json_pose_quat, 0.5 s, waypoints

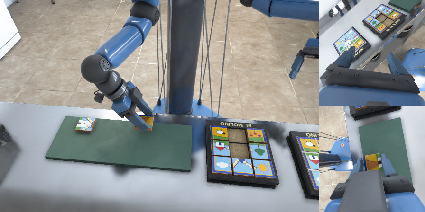R 409 -314 73, 20 51 -84, 93 -37 0, 54. L 452 211 154, 50 -57 -66, -87 -33 -37, 94. Base. Camera 890 -389 642, -67 17 -73, 26 97 -1
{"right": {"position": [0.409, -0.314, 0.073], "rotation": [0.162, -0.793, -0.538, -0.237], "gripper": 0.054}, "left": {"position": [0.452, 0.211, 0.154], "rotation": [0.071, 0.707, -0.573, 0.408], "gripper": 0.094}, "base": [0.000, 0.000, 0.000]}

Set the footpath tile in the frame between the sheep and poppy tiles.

{"right": {"position": [0.472, -0.141, 0.079], "rotation": [0.163, -0.792, -0.538, -0.239], "gripper": 0.047}, "left": {"position": [0.452, 0.212, 0.154]}}
